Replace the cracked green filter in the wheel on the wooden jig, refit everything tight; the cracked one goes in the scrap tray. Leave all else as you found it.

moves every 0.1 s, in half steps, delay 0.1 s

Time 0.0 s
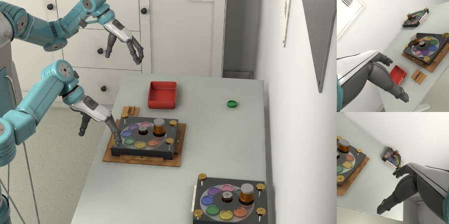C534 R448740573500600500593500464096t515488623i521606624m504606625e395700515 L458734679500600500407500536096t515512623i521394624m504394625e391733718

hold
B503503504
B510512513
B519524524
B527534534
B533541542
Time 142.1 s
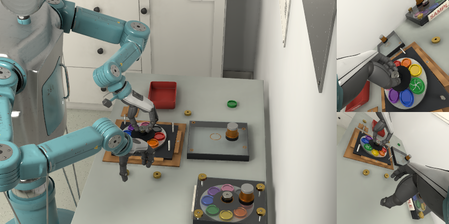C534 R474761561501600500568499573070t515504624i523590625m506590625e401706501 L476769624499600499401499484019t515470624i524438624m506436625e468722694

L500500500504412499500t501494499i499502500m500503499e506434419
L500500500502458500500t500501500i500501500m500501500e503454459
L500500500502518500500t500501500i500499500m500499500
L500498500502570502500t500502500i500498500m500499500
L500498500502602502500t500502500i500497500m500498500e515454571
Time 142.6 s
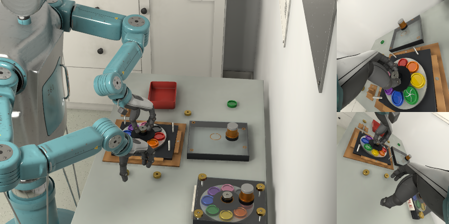C534 R474761561501600500568499573070t515504624i523590625m506590625e401706501 L476769624500600500416500445021t514472624i524437625m506435626e470710679

L500498502500614500500t500503500i500497500m500497500
L500500502500616500500e504456598
L500500502500614500500m500498500
L500500500500610500500i500498500m500498500e491466590
L500500502500606502500t500501500
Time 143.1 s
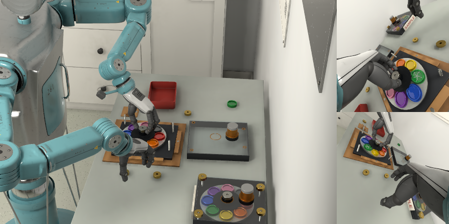C534 R474761561501600500568499573070t515504624i523590625m506590625e401706501 L476769624500600501412500548028t515475624i524433625m506431626e472699701

L500500502500600502500i500498500e488456550
L502500502500592502500
L502500500498578500500
L502498498498560500500
L502498500500546500500
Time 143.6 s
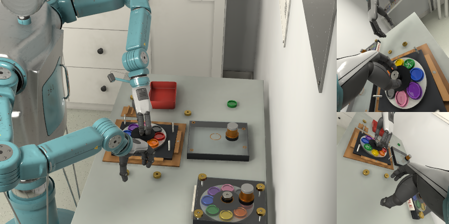C534 R474762561501600500568499573070t515504624i523590625m506590625e401706501 L476769624500600501474500597031t515476624i524431625m506430626e469688711

L506498499500542500500e500490488
L504500498500546500500e504548520
L500502498500554500500e506592531
L498500502500562500500e504598518
L500500502500574500500
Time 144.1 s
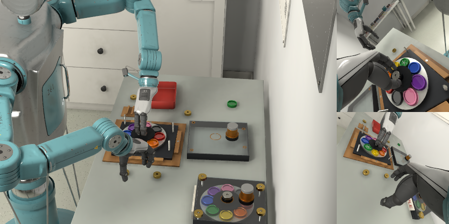C534 R474762561501600500568499573070t515504624i523590625m506590625e401706501 L476769624501600501517499599031t515476624i524431625m506430626e470691711

L500500500500592500500
L500500498500606500500
L498500500500614500500
L498500500500616500500e502514391
L500500500500616500500
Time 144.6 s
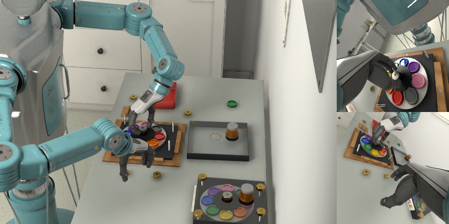C534 R474761561501600500568500573070t515504624i523590625m506590625e401706501 L476769624500600499587500550031t515476624i524431625m506430626e472707699

L500500500502616498500e489492384
L500502500502618498500
L502502500501618496500t501499500i500499500m500501499e479500410
L502502500501616496500t501495499i500501500m500503499
L502502502501590496500t500499500m500502500
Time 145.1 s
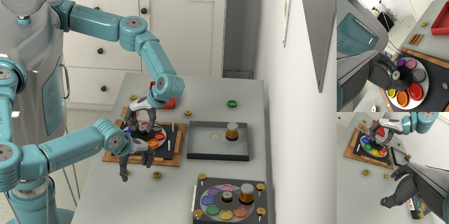C534 R474762561501600500568499573070t515504624i523590625m506590625e401706501 L476769623499600498587500450030t515475624i524430625m506431625e469708672

L502500502502546498500t500497500i500504500m500504500
L504502501502512498500t500498501m500504501
Li500504500
Lt500499500i500499500m501500500
L500500500t501494498i499502499m500502498
Lt501488496i499505498m500505497
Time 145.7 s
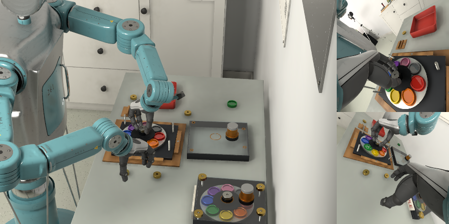C534 R474761561501600500568499573070t515504624i523590625m506590625e401706501 L476769624500600499568500426023t515472624i524434625m506435626e467707666

Lt501492497i499504499m500504498
Lt500492498i500504500m500504499
L500498500500492500500
L500498500500456500500t501491498m500504499
L500500500500414500500t501490498i499505499m500505499e513508543
L500500502500390500500i499506498
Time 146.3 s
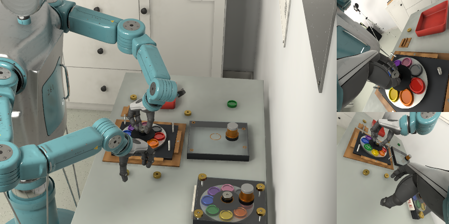C534 R474762561501600500568499573070t515504624i523590625m506590625e401706501 L476769623500600499582500442020t515470624i524435625m506436625e467708668

L500500502500386500500t501488497i499506498m500505498
L500500500500384500500t502487496i499507498m500506498e517508601
L500500500500384500500t503486496
L500500500498384500500
L500500500498386500500e496498613
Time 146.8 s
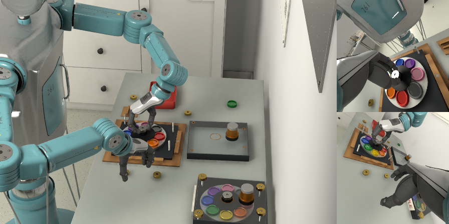C534 R474761561501600500568499573070t515504624i523590625m506590625e401706501 L476769624501600501591499541019t515470624i524436625m507437625e471710690

L498500500498388500500
L498500500500390500500
L500500500498404500500e490464562
L500500500498418500500
L498500500500424500500t503488497e495472525
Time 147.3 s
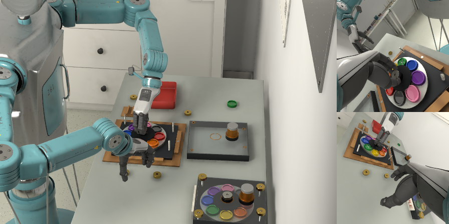C534 R474761561501600500568499573070t515504624i523590625m506590625e401706501 L476769624501600501521499598019t515470624i524436625m507437625e469706713

L498500498500426502500
L498500498498424502500
L498500498500418500500i498505499m499504499
L498500498500412500500t503488497
L500500498500404500500t503489497
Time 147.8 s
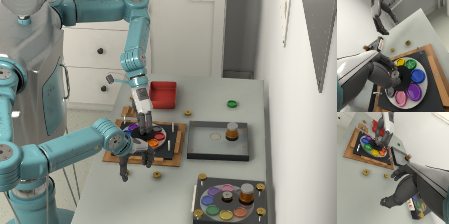C534 R474762561501600500568499573070t515504624i523590625m506590625e401706501 L476769624500600501454499589019t515471624i524436625m506437625e468704717

L500500498500398500500t503490497
L500500498500392498500m500503499
L500500498500388498500t503491498i500505499e506538401
L500500498502384500500t503490498e502526391
L500500498502384502500e502496385
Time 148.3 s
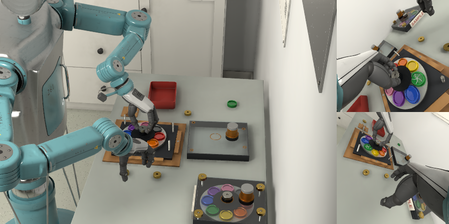C534 R474761561501600500568499573070t515504624i523590625m506590625e401706501 L476769624500600499401500515019t515471624i524436625m506437625e470716702

L500500498502384500500e500468389
L500500498502394500500t502493498i499503499m500502499e498454404
L500500498502434500500t501498500i500501500m500501500e496464440
L500500498502486500500t500501500i500499500m500499500e501466478
L500498500502546500500t501502500i500499500m500499500e508456519
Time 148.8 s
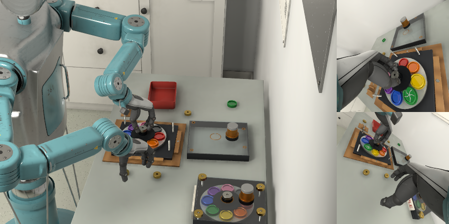C534 R474762561501600500568499573070t515504624i523590625m506590625e401706501 L476769624500600499420500440021t514471624i524436625m505436625e470710679

L500498500502590502500t501502500i500498500m500498500
L500498500502610502500t501503500i500497500m500498500
L500500500502614502500t500504500i500496500m500497500
L500500502500614500500
L500500502500612500500t500501500m500497500e494470598
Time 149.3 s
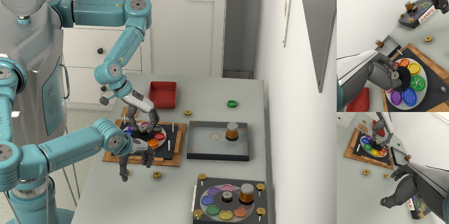C534 R474762561501600500568499573070t515504624i523590625m506590625e401706501 L476769623500600501402500519029t514476624i524432625m505433626e472700693

L500500502500608500500m501498500
L500500500500602502500e488460562
L500500500500596502500
L502500500500586502500
L504498499498564500500e494438481
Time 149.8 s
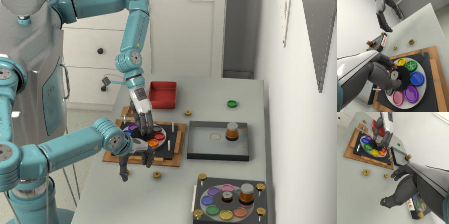C534 R474761561501600500568499573070t515504624i523590625m506590625e401706501 L475769624500600501450499587031t514476624i524431625m506430626e470690711

L504498498498546500500t501500500
L502498500500538500500e496456466
L504498499500536500500e501496490
L504500498500540500500e507552525
L500500498500552500500e509598539
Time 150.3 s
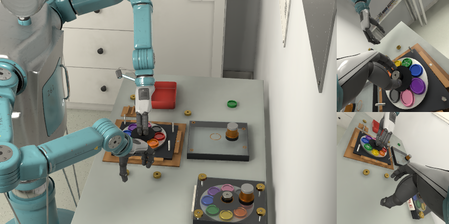C534 R474762561501600500568499573070t515504624i523590625m506590625e401707501 L476768624501600501493499600031t515476624i524431625m506430626e469679706

L498502502500560500500
L498502502500572500500
L500500500500592500500
L500500500500606500500
L500500500500614500500e509532408
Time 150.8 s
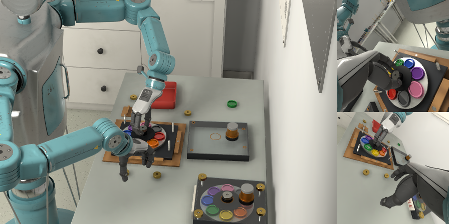C534 R474762561501600500568499573070t515504624i523590625m506590625e401706501 L476768624501600500558500581031t515476624i524431625m506430626e471701708

L498500500500616500500
L500500498500616500500e497504383
L500500500502616498500
L500500502502618498500
L500502502502618498500t500499500i500501500m500501500
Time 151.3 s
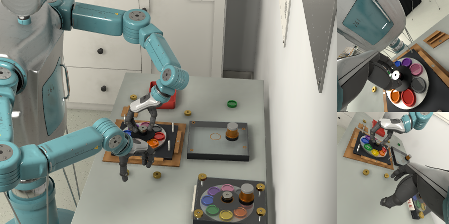C534 R474761561501600500568499573070t515504624i523590625m506590625e401706501 L476768624499600498600501492031t515476624i524431625m506430626e471706682

L502504500501616496500t500494499i499503499m500504499e478508424
L504502499501594496500t500496500i500505500m500505500
L502500500501550496500t500496500m500505500
L502500502t500501500i500501500m500501500
L502502502502502498500t500496499m500501499
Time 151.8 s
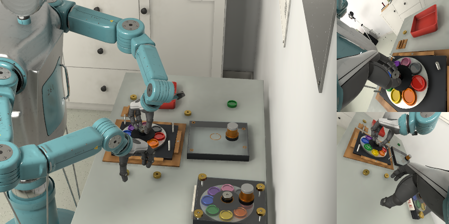C534 R474761561501600500568499573070t515504624i523590625m506590625e401706501 L476769623499600499568500427023t515473624i524435625m506435625e467707666

Lt501490497i499503498m500503498
Lt501486496i499505498m500505497
Lt501489497i499504499m500504498
Li500505499m500504499
Lt502488497
L500498500500494500500t502487497m500505499
L500498500500460500500i499506499
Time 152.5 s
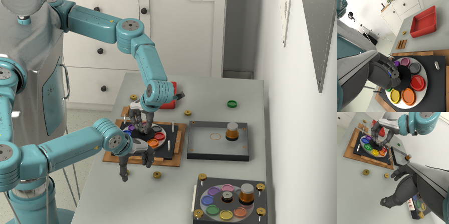C534 R474762561501600500568499573070t515504624i523590625m506590625e401706501 L476769624500600500568500426019t515471623i524436624m507437624e467707666

L500498502500418500500t502487497m499506498
L500500502500392500500t502486496i499507498
L500500502500384500500e519516588
L500500502500384500500
L498500502500384500500
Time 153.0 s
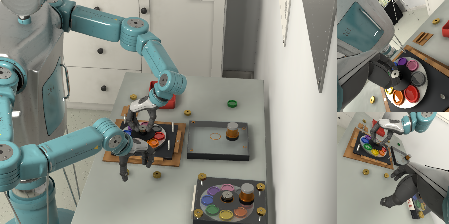C534 R474762561501600500568499573070t515504624i523590625m506590625e401706501 L476769623500600500597500477019t515470624i524436625m506437624e470711678

L498500500498384500500e505506616
L498500500498384500500
L498500500498386500500
L498500500498388500500e487480590
L498500500498400500500
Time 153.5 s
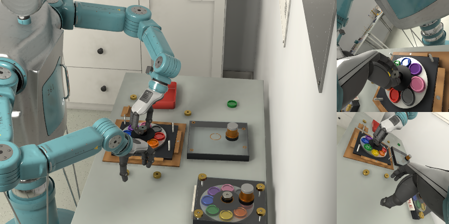C534 R474762561501600500568499573070t515504624i523590625m506590625e401706501 L476769624501600501562499579018t514470624i524436625m506437624e470712706

L498500500498412500500
L498500498498418502500e494484529
L498500498498418502500e492510519
L498500498500418500500
L498500498500414500500
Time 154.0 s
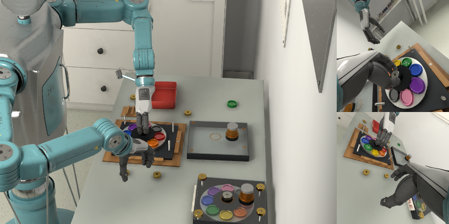C534 R474762561501600500568499573070t515504624i523590625m506590625e401706501 L476769624500600501485499599018t514470624i524436625m506437624e468707718

L500500498498408500500
L500500498498402500500
L499498496500398500500t504485496
L499500496502392500500e513526408
L501500496502386500500
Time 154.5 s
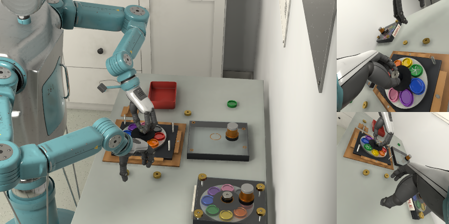C534 R474761562501600500568499573070t515504624i523590625m506590625e401706501 L476769624499600500417499556018t514470624i524436625m506437624e468717711

L500498498502384500500e504512387
L500500498502382500500e504484387
L502500498502382498500e504456391
L502498498502404498500t503492498i499503499m500503499e501448413
L502498498502450500500t500499500i500501500m500501500e500460452
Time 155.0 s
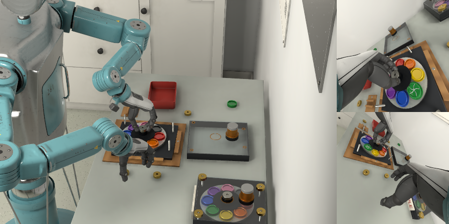C534 R474761561501600500568500573070t515504624i523590625m506590625e401706501 L476769624499600499409499458018t514470624i524436625m506437624e470716684

L502498500502506500500t500501500i500499500m500499500
L502498500502560500500t501501500i500498500m500499500e510464533
L500498500502596502500t501502500i500497500m500498500
L500498500502612502500t501502500i500497500m500498500e513452583
L498500502502616502500t500502500i500499500m500497500
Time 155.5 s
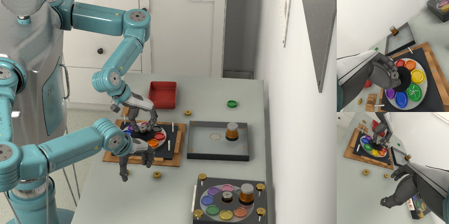C534 R474761561501600500568499573070t515504624i523590625m506590625e401706501 L476768623500600500403500474024t514473624i524434625m506435625e472706685

L500500502500614500500e498462599
L500500502500610500500m500499500
L500500500500606502500t500501500i500499500m500499500
L500500500500600502500t501501500i500498501m501499500e487460558
L500500502500594502500m501498500
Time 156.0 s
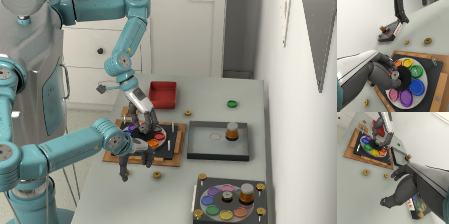C534 R474761561501600500568499573070t515504624i523590625m506590625e401706501 L476769624500600501420500561028t514475624i524433625m506432625e471696708

L502500500498582502500
L502500498498562502500i500499500e496438482
L504498498498548500500
L504498499500542500500e500486486
L504498498500546498500e504542518
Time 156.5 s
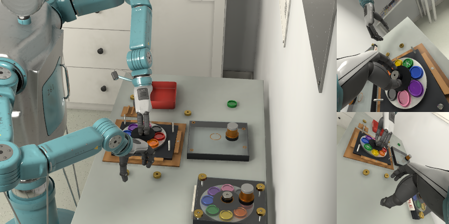C534 R474762561501600500568499573070t515504624i523590625m506590625e401706501 L476769624500600501484499599031t515476624i524430625m507430625e469682708

L500500500500554500500e506588531
L500500502500562502500
L498502502500572502500
L498500498500588500500
L498500498500602500500
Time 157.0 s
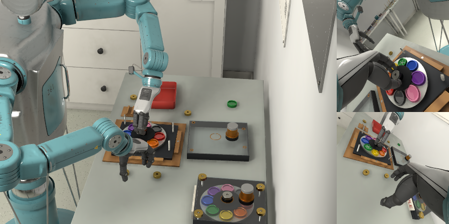C534 R474761561501600500568499573070t515504624i523590625m506590625e401706501 L476768624500600501527499596031t515476624i524430625m507430625e470699711

L500500500500612500500e509530410
L500502500500616500500
L500500500500616498500e498504387
L500500500500616498500
L500500500502616498500
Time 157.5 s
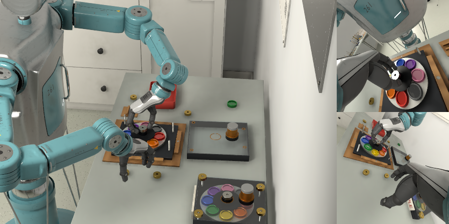C534 R474761561501600500568499573070t515504624i523590625m506590625e401706501 L476768624500600499597501524031t515476624i524430625m507430625e472707688

L500502500502616498500t500499500i500501500
L502502500502618498500t501495499i499503499m500502499
L504502501501600496500t500496500i500504500m500503500
L502502502501554496500t500496500i500504500m500504500
Lt500502501i500504501m500504501
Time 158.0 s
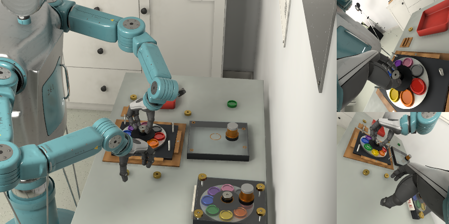C534 R474762561501600500568499573070t515504624i523590625m506590625e401706501 L476769624499600499573500432026t515473624i524433625m507432625e467706667

Lt500499500i499500500m500499500
L502500500t500494498i500502499m500501499
Lt501487497i500504498m500503498
Lt501485496i499506498m499506498
hold
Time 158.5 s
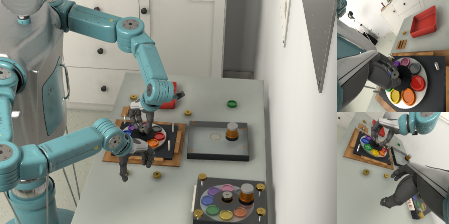C534 R474762561501600500568499573070t515504624i523590625m506590625e401706501 L476769624500600499568499427021t515471624i524436625m507435624e467706666

Lt501486496i499507498m500505498
Lm500505499
L498498500500468500500
L498498500500424500500
L498500500500396500500m500505498
L498500500500386500500
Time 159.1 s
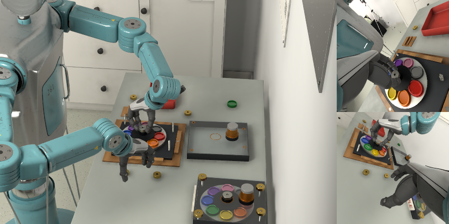C534 R474762561501600500568499573070t515504624i523590625m506590625e401706501 L476769624500600499589499454020t515471624i524436625m506436625e468708669

L498500500500384500500e519512598
L500498500498384502500
L500498500498384502500
L500500498500384500500e496500611
L500500498500386500500
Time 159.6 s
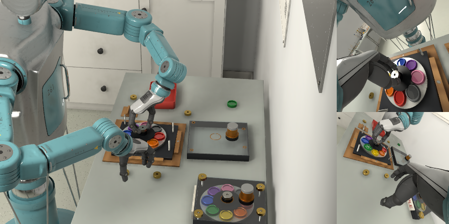C534 R474762561501600500568499573070t515504624i523590625m506590625e401706501 L476769624501600500584499553019t515471624i524437625m506436624e471712695

L500500498498390500500e489474590
L500500498498400500500
L500500498498412500500
L500500498498420502500
L500500498498424502500e494490519
